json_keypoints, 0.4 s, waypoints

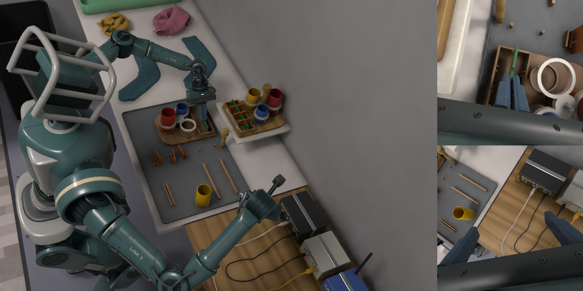R 506 -365 279, 35 36 -86, 70 -71 -1, 110. L 559 197 63, -1 -47 -88, -100 2 0, 3. Base. Camera 28 -872 1369, 32 54 -78, 92 -38 11
{"right": {"points": [463.4, -408.3, 382.9, 460.5, -318.8, 280.0, 551.4, -411.7, 278.7]}, "left": {"points": [559.9, 253.1, 168.6, 547.4, 196.8, 62.8, 570.2, 196.5, 62.8]}, "base": [0.0, 0.0, 0.000]}

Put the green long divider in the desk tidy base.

{"right": {"points": [463.5, -408.3, 382.9, 460.6, -318.8, 279.9, 551.5, -411.7, 278.6]}, "left": {"points": [559.8, 252.8, 154.5, 541.3, 196.7, 48.6, 576.1, 196.1, 48.5]}, "base": [-0.1, 0.0, 0.000]}
